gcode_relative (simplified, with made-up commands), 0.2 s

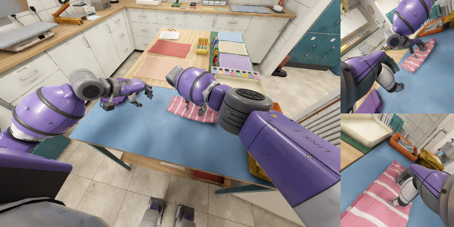R 532 -28 16, 0 0 -100, -7 -100 0, 53, tips 14 13 125, 21 81 126, 4 81 125, -13 81 121. L 435 199 133, 21 -15 -97, -79 55 -26, 40, tips 15 -19 124, 21 -74 125, 4 -74 125, -13 -75 122. Base. Camera 121 16 500, 58 13 -80, 21 -98 0

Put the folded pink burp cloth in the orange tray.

T1 G91 G1 X0.0 Y0.0 Z0.0 A0.0 B0.0 C0.0 S47.2
T1 M100 (thumb) 0.9 3.8 -0.1
T1 M100 (index) 0.0 -4.1 0.0
T1 M100 (middle) 0.5 -4.8 -0.2
T1 M100 (ring) 0.0 -4.2 0.0
T2 G91 G1 X0.0 Y0.0 Z0.0 A0.0 B0.0 C0.0 S40.3
